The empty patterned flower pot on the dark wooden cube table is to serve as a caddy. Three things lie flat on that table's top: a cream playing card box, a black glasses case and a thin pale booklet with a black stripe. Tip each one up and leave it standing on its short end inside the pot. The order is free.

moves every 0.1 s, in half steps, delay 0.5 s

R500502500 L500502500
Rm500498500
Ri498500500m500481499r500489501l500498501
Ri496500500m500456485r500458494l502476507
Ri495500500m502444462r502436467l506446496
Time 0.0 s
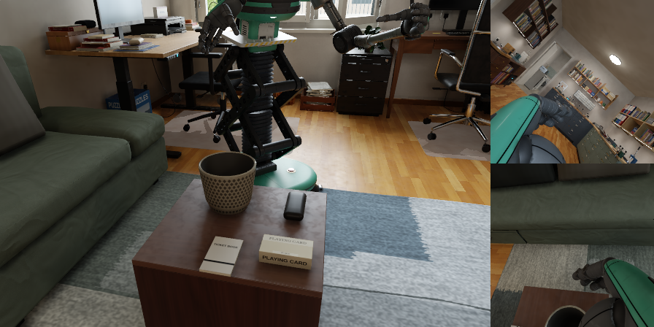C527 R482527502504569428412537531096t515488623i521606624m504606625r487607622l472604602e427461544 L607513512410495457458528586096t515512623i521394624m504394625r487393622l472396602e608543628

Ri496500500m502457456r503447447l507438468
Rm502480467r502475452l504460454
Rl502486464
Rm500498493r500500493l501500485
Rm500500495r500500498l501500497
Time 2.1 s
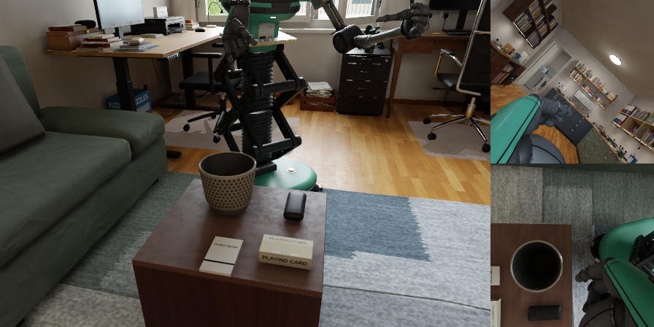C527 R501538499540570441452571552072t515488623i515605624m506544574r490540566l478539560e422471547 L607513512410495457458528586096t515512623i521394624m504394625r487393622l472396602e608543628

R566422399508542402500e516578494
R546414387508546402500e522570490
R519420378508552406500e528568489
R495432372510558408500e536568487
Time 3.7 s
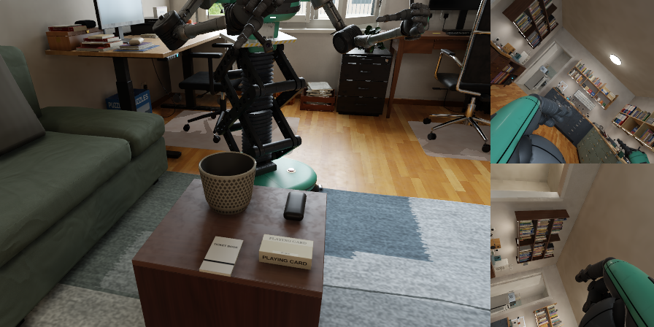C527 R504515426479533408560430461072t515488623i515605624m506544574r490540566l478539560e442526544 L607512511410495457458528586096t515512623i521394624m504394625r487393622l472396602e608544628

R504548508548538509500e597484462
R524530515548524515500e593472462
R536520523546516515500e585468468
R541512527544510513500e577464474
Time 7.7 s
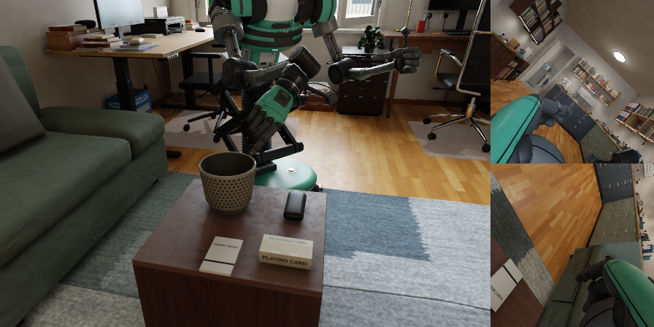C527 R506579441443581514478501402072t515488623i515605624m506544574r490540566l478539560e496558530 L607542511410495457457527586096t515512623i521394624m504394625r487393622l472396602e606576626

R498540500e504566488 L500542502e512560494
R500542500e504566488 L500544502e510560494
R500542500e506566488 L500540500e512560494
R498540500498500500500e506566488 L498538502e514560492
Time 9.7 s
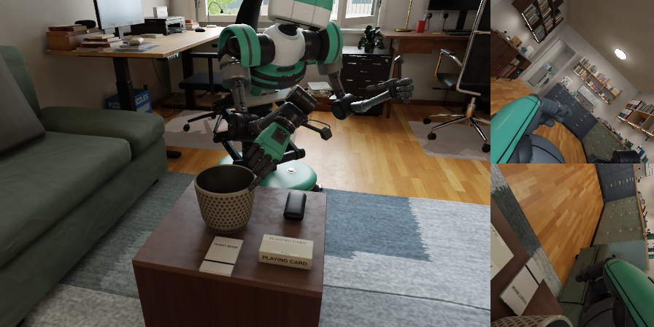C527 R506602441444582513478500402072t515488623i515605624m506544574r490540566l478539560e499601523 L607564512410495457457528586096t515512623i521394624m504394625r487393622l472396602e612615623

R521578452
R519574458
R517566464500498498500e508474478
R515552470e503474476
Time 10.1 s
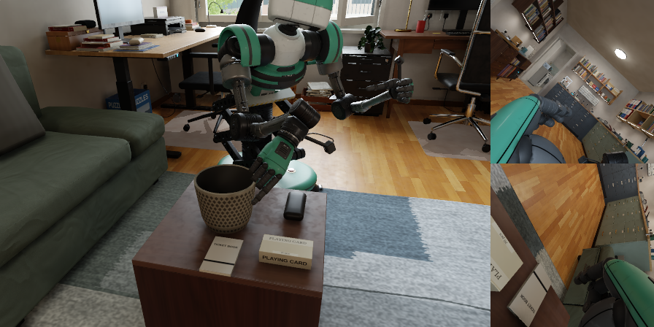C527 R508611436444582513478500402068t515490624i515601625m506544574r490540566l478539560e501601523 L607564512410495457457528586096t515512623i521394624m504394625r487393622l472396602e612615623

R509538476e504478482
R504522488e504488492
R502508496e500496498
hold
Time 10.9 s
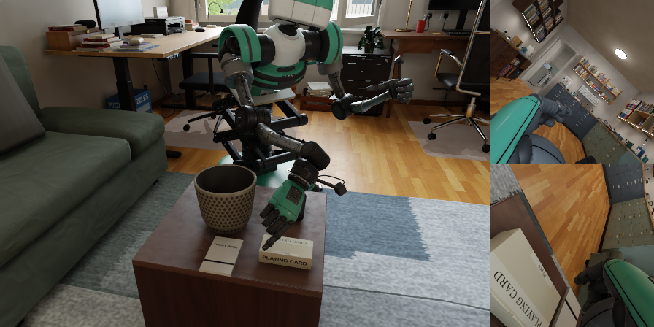C527 R513632423444582513478501402065t515492624i515601625m506544574r490540566l478539560e506593516 L607564511410495457457528586096t515512623i521394624m504394625r487393622l472396602e612615623

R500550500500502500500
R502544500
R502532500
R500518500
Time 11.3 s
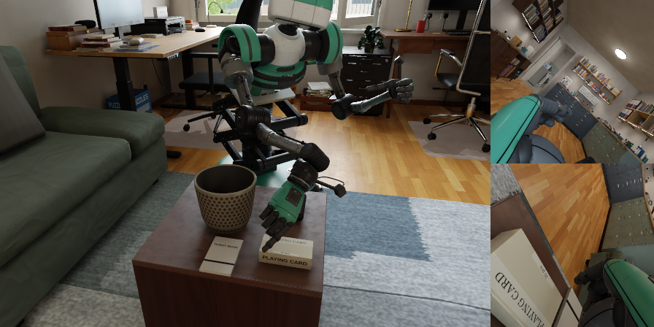C527 R513634423444582513477500403065t515492624i515601625m506544574r490540566l478539560e506593516 L607564512410495457457528586096t515512623i521394624m504394625r487393622l472396602e612615623

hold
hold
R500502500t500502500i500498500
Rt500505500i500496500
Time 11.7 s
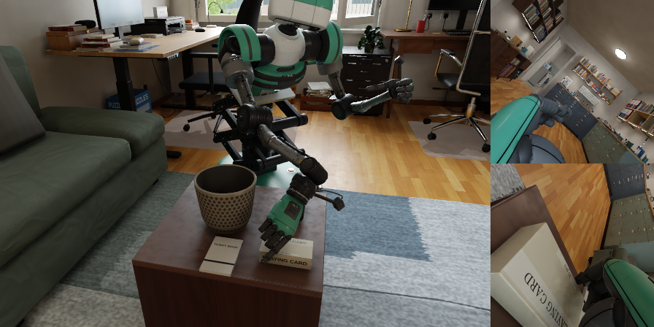C527 R513643423444582514476500403065t515492624i515601625m506544574r490540566l478539560e507592516 L607564512410495457457528586096t515512623i521394624m504394625r487393622l472396602e612615623

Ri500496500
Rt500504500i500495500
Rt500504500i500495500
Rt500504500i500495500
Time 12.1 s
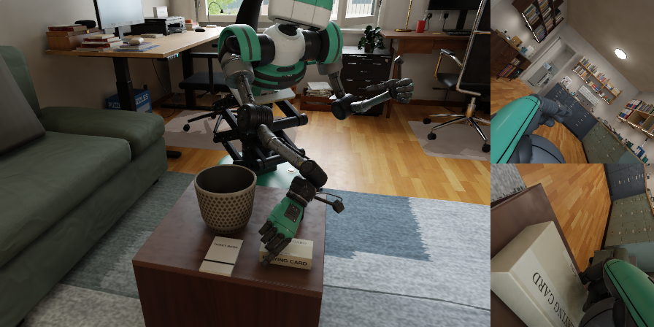C527 R513644423444582514476500403065t515492624i515601625m506544574r490540566l478539560e508591516 L607564512410495457457528586096t515512623i521394624m504394625r487393622l472396602e612615623

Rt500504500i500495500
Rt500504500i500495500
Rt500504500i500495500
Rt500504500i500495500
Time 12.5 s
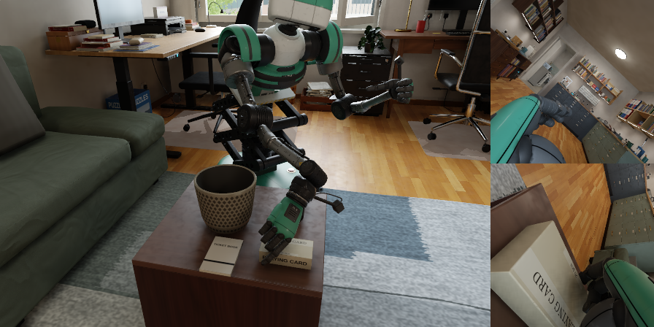C527 R513644423444582514476500403057t515498625i516595625m506544574r490540566l478539560e508591516 L607564512410495457457528586096t515512623i521394624m504394625r487393622l472396602e612615623

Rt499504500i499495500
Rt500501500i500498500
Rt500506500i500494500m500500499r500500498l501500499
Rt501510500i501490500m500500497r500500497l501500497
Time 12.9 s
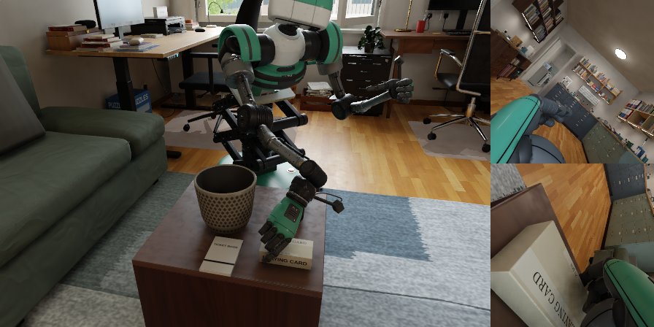C527 R513644423444582514476500403048t515503625i516589625m506544574r490540566l478539560e508591516 L607564512410495457457528586096t515512623i521394624m504394625r487393622l472396602e612615623

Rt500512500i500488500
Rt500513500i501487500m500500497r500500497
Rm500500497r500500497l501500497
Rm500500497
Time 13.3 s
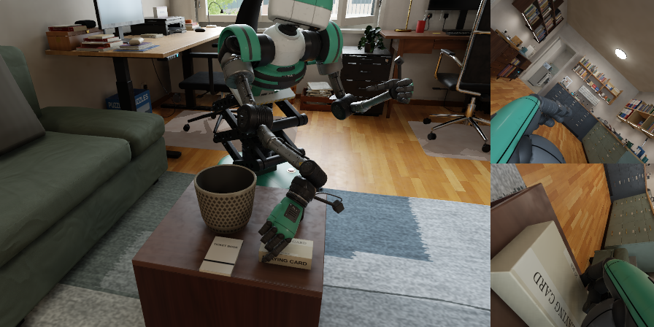C527 R512644423444582514476500403046t515504624i515587625m506544574r490540566l478539560e508592516 L607564511410495457457528586096t515512623i521394624m504394625r487393622l472396602e612615623

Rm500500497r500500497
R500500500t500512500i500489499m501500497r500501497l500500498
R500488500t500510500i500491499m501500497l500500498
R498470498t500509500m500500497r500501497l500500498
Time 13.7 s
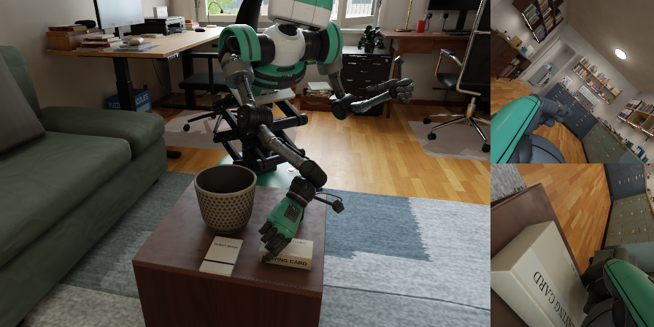C527 R512644423444582514476500403044t515505624i515585626m506544571r490540563l479539557e508591516 L607564512410495457457528586096t515512623i521394624m504394625r487393622l472396602e612615623

R498448498500498498500i501492500m500500497l500501498
R498432500500496498500t500508500m500501498r500501498
R498420502498492496500i500493500
R496412502498488494500r499502500l500501500
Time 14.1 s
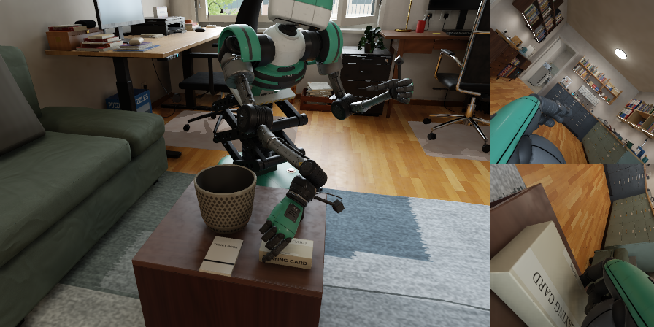C527 R513644423444582514476500403044t515505624i515585626m506544567r490540559l479540554e508592516 L607564511410495457457528586096t515512623i521394624m504394625r487393622l472396602e612615623

R496410502498482490500i500493500m500500501
R496408502498480488500t500507500
R496408502498478488500
R496408502498478488500
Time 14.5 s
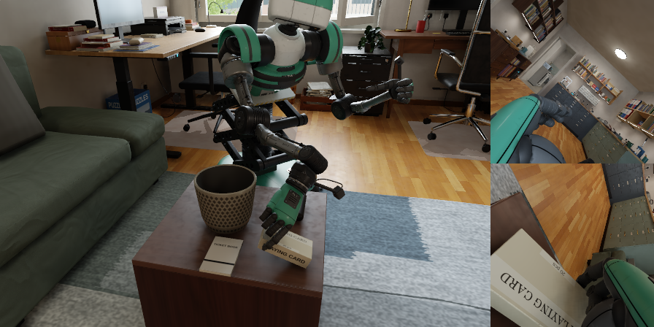C527 R513635422445583513478500403045t515505624i515585625m507544564r490541557l479540552e506593517 L607564511410495457457528586096t515512623i521394624m504394625r487393622l472396602e612615623

R498410502498480488500
R496414502498480488500
R496426502500482490500
R498442502500486492500
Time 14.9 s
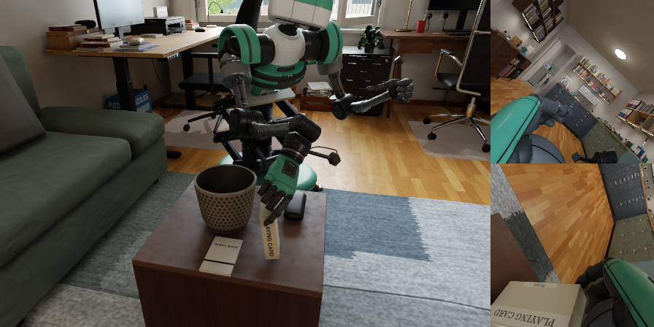C527 R512614423451587505491500400045t515505624i515586625m507545564r490542557l478541552e501596518 L607564511410495457457528586096t515512623i521394624m504394625r487393622l472396602e612615623

R500468500
R500490500500498498500
hold
hold
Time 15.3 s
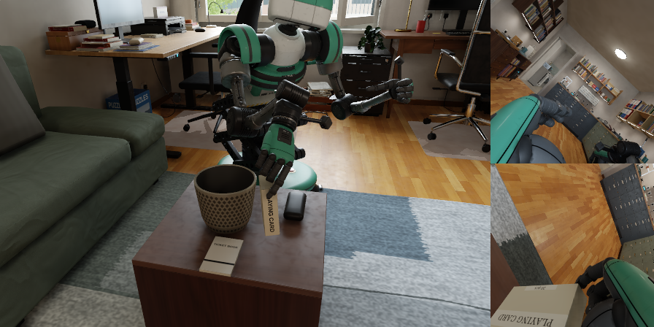C527 R512596423458591497506499400045t515505624i515585625m507545564r490542557l478541552e498594516 L607564511410495457457528586096t515512623i521394624m504394625r487393622l472396602e612615623

R490480514500496502500
R477458530500490502500
R465438543500486504500
R459432553500484506500 L500502502
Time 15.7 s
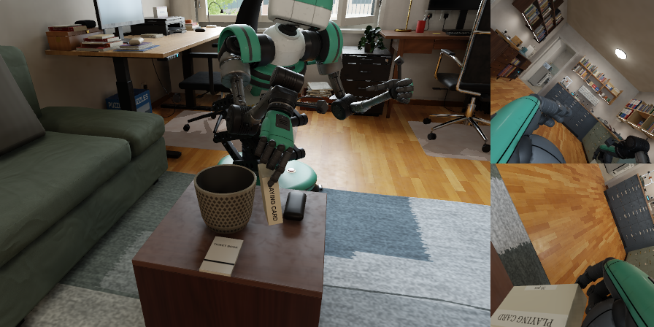C527 R512591423461592496511500401045t515505624i515585625m507545564r490542557l478541552e498591514 L607564511410495457457528586096t515512623i521394624m504394625r487393622l472396602e612615623

R451432563498480508500
R442438573498476508500
R434460583498474510500
R430486587498472510500
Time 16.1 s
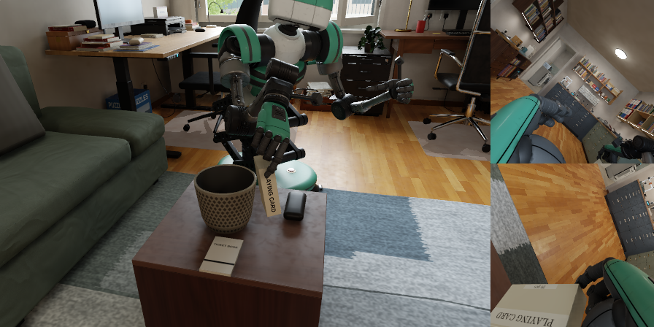C527 R510585426460592494516500401045t515505624i515585625m507545564r490542557l478541552e496592514 L607564511410495457457528586096t515512623i521394624m504394625r487393622l472396602e612615623

R434514583498472510500
R442530573498476510500
R455534559500482508500
R465530543500488504500
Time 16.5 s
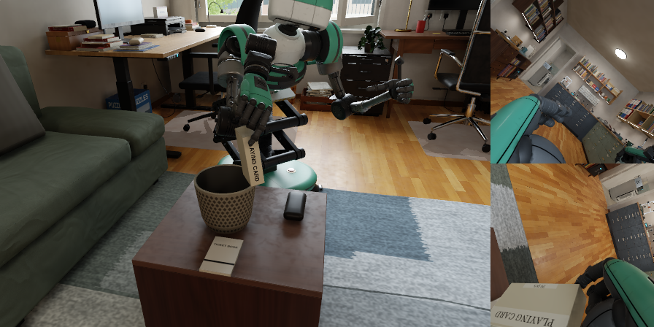C527 R501573437458590487528499404045t515505624i515585625m507545564r490542557l478541552e489593515 L607565512410495457457528586096t515512623i521394624m504394625r487393622l472396602e612615623

R479520524500494502500
hold
hold
hold
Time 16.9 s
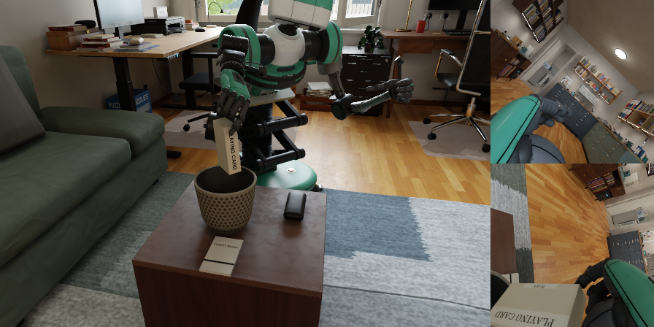C527 R487574454456586475548499412045t515505624i515585625m507545564r490542557l478541552e478602524 L607564512410495457457528586096t515512623i521394624m504394625r487393622l472396602e612615623

R508516508498500506500
R514530512496498510500
R514550512496498510500
R508564508498500506500
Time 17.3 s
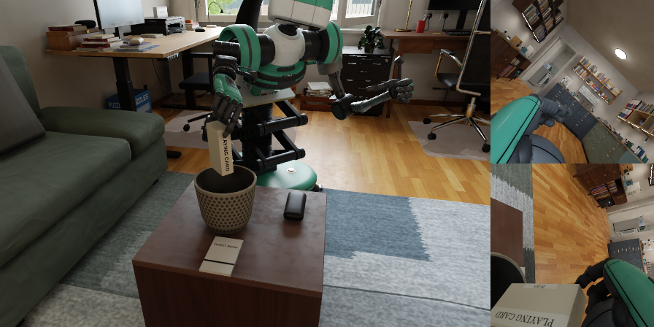C527 R483577458456586473552499415045t515505624i515585625m507545564r490542557l478541552e475607531 L607564512410495457457528586096t515512623i521394624m504394625r487393622l472396602e612615623

R504574506498502504500
R500576502
R500578502
R498578500
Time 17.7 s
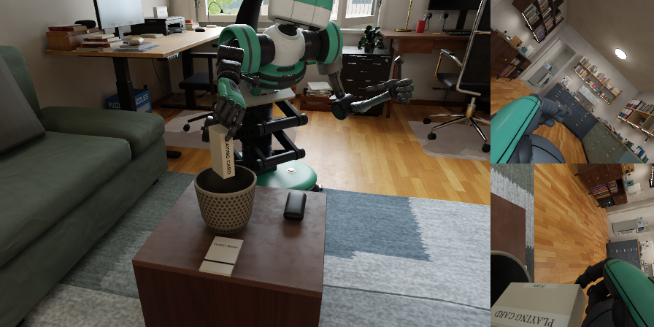C527 R485581460452583471552500415045t515505624i515585625m507545564r490542557l478541552e474609534 L607565512410495457457528586096t515512623i521394624m504394625r487393622l472396602e612615623

R498574500
R500570502
R500558502t499507500i501493500m500500501r500500501l501500501
R500546502
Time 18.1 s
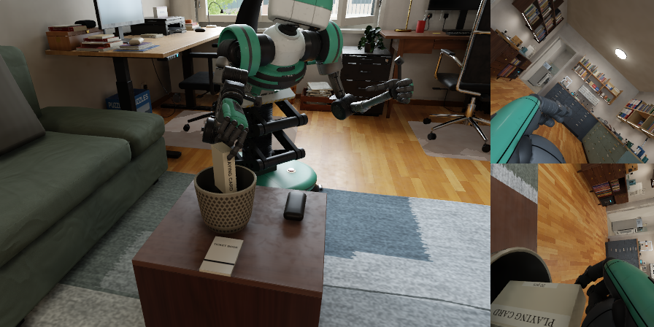C527 R485596460450581470552501415045t515505624i515585625m507545564r490542557l478541552e473614547 L607564512410495457457528586096t515512623i521394624m504394625r487393622l472396602e612615623

R500524500
hold
R500502500
hold
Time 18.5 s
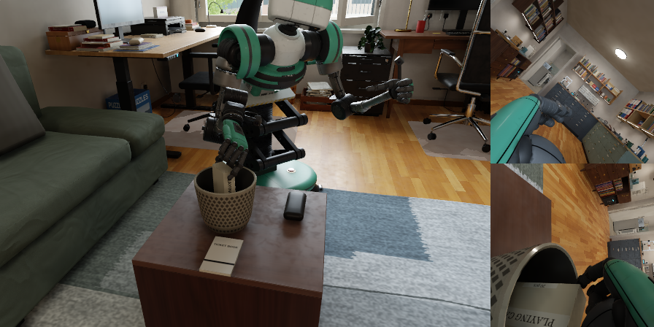C527 R485609460450581470552501415045t515505624i515586625m507545564r490542557l478541552e472617558 L607564512410495457457528586096t515512623i521394624m504394625r487393622l472396602e612615623

hold
R500506502
R500510502
R500514500
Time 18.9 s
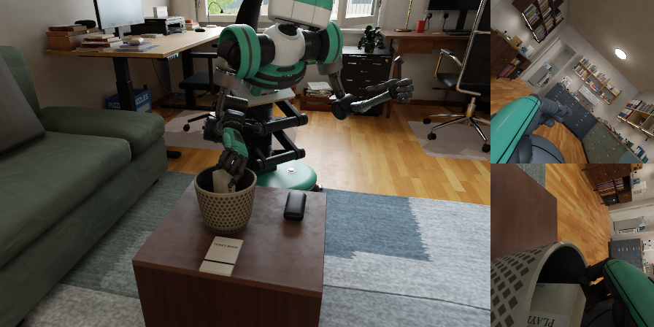C527 R485615460450581470552501415045t515505624i516586625m507545565r490542558l479541553e471618562 L607564512410495457457528586096t515512623i521394624m504394625r487393622l472396602e612615623

R500512500
R500512500
R500512500
R500514500
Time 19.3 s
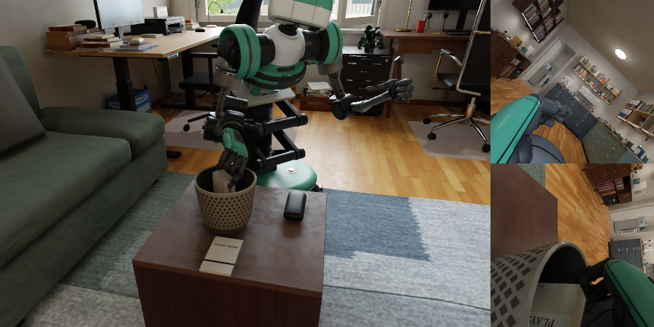C527 R485616460450581470552501415045t515505624i516586625m507545565r490542558l479541553e471618563 L607564512410495457457528586096t515512623i521394624m504394625r487393622l472396602e612615623

R500514500
R500500500t502507500i500493500
hold
hold
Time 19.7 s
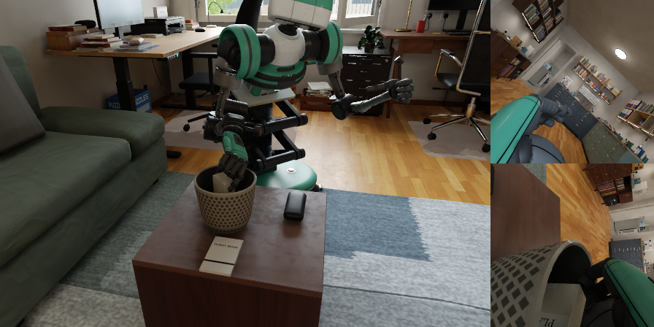C527 R485618460450581470552501415045t515505624i516586625m507545565r490542558l479541553e471618564 L607564512410495457457528586096t515512623i521394624m504394625r487393622l472396602e612615623

hold
hold
hold
Rt500504500i500496500
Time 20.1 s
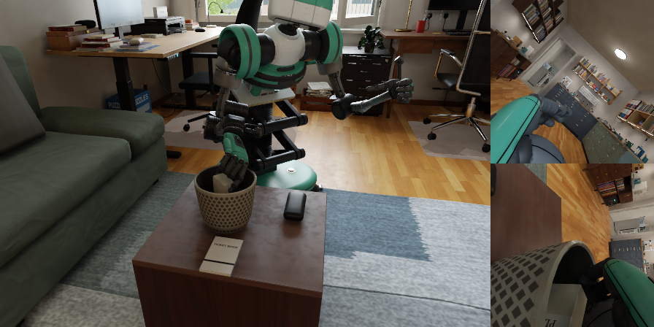C527 R485618460450581470552501415045t514505624i515585625m507545565r490542558l479541553e471618565 L607565512410495457457528586096t515512623i521394624m504394625r487393622l472396602e612615623

Rt500501500i500499500
Rt500499500i500501500
Rt500498500i500502500
Rt500498500i500502500
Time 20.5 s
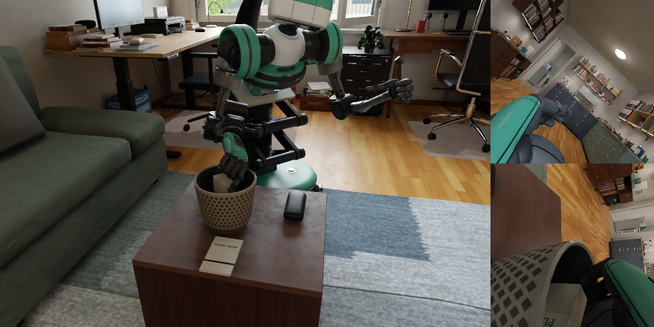C527 R485618460450581470552501415045t516505624i515585625m507545565r490542558l479541553e471618564 L607564512410495457457528586096t515512623i521394624m504394625r487393622l472396602e612615623

Rt500497500i500503500
Rt500496500i500505500m500499503r500500502l500499502
Rt500498500m500499505l500500503
Ri500503500m500500506r500497504l500498505
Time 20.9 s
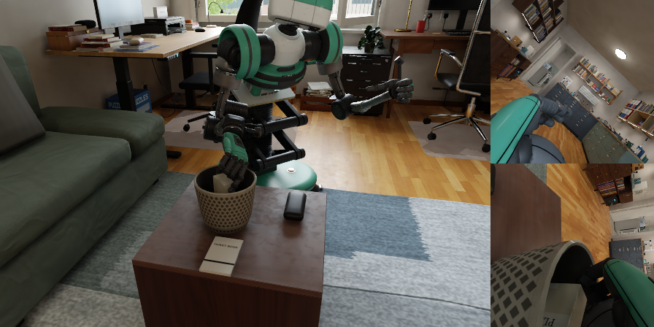C527 R485618460450581470552501415047t516504624i515587625m507545565r490542558l479541553e471618564 L607564512410495457457528586096t515512623i521394624m504394625r487393622l472396602e612615623

Rm500500505r500498504
Rm500500504r500500503
Rr500500502l501500502
Rr500500502
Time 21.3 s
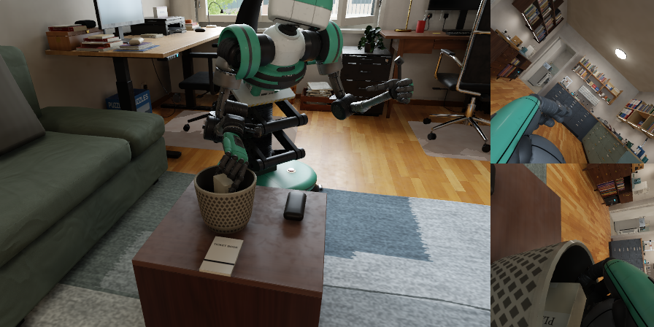C527 R485618460450581470552501415052t516500624i515591625m507544567r490542559l478541554e471618564 L607564512410495457457528586096t515512623i521394624m504394625r487393622l472396602e612615623

hold
Rr500500502
R500490502t500496500i500504500
R500466502
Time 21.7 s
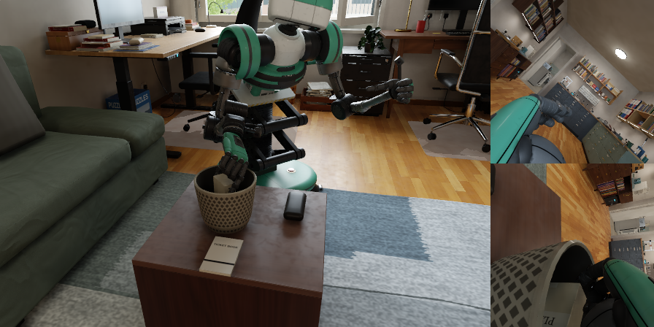C527 R485618460450581470552501415053t516500624i515593625m507544573r490541563l478539558e471618564 L607564512410495457457528586096t515512623i521394624m504394625r487393622l472396602e612615623

R502440502500498500500
R508420502500496500500
R526424511500488500500
R555448525500476500500
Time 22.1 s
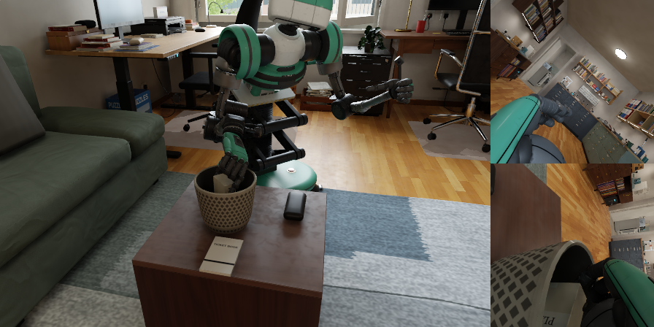C527 R485618460450582470552501415053t516500624i515593625m507544574r490540566l479539559e471618564 L607564512410495457457528586096t515512623i521394624m504394625r487393622l472396602e612615623

R579476536500466500500
R587494538500462500500
R587510538500462498500e512506512
R587528538500462498500e509508524
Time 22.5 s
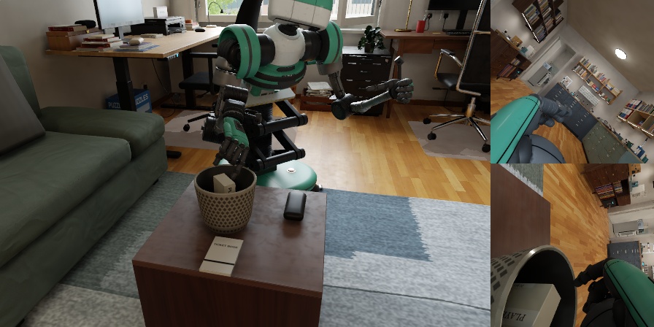C527 R486605461451581469554500416059t515496624i515597625m507544574r490540566l479539559e471617558 L607564512410495457457528586096t515512623i521394624m504394625r487393622l472396602e612615623

R587546536500462498500e503508534
R581562534500464500500e495504542
R575572532500466498500
R571580530500468498500
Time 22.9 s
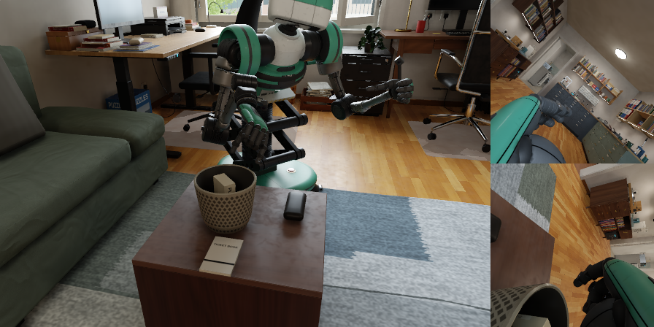C527 R502600467459581458572500431059t515496624i515597625m507544574r490540566l479539559e471617555 L607564512410495457457528586096t515512623i521394624m504394625r487393622l472396602e612615623

R565582527500472498500
R560578523500474500500
R550566521500478498500
R540552517500482498500
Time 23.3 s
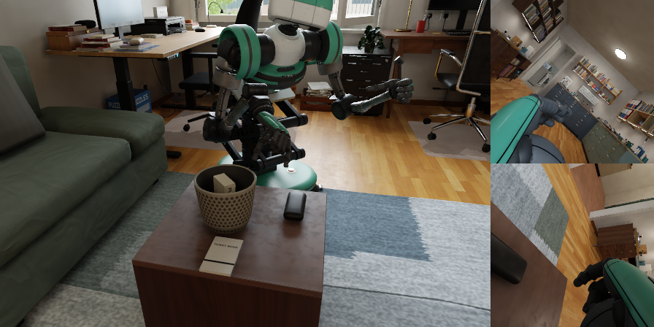C527 R520610475472581449588501452059t515496624i515597625m507544574r490540566l479539559e472618562 L607564512410495457457528586096t515512623i521394624m504394625r487393622l472396602e612615623

R528536513500488498500
R514520506500494500500
hold
hold
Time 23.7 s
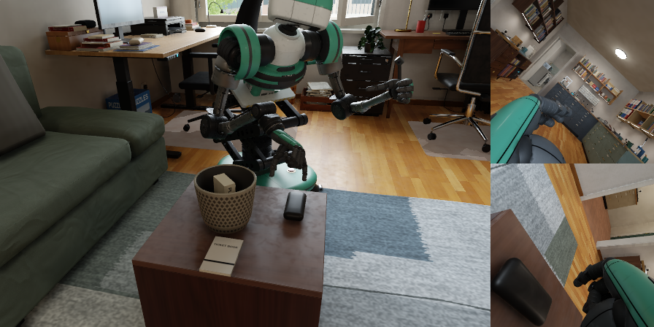C527 R534625480483582445596500471059t515496624i515597625m507544574r490540566l479539559e469618570 L607564512410495457457528586096t515512623i521394624m504394625r487393622l472396602e612615623

hold
R504516518500498500500
R509532534
R509548534e501498540
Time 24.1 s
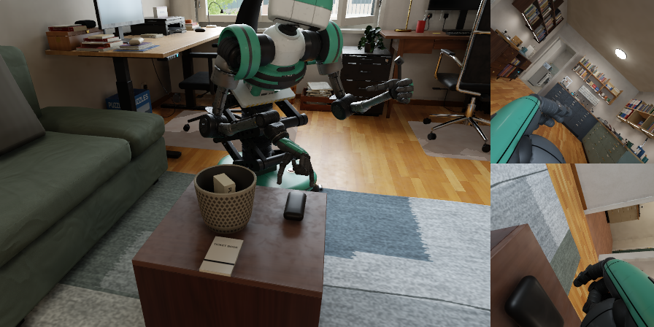C527 R539632482487582444597500477059t515496624i515597625m507544574r490540566l479539559e468618572 L607564512410495457457528586096t515512623i521394624m504394625r487393622l472396602e612615623

R506556520
R502554508
R502542504
R500526502
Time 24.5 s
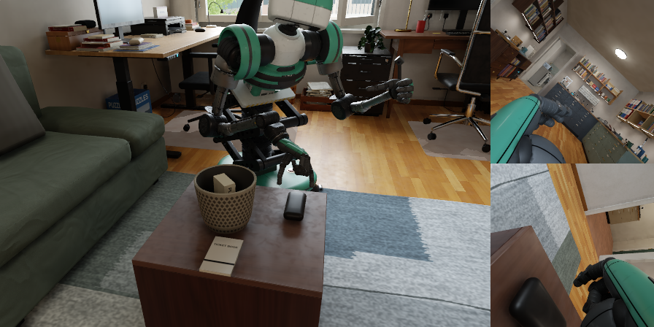C527 R539634485488582444598500478059t515496624i515597625m507544574r490540566l479539559e468618573 L607564512410495457457528586096t515512623i521394624m504394625r487393622l472396602e612615623

hold
hold
hold
Rt500506500i500495500
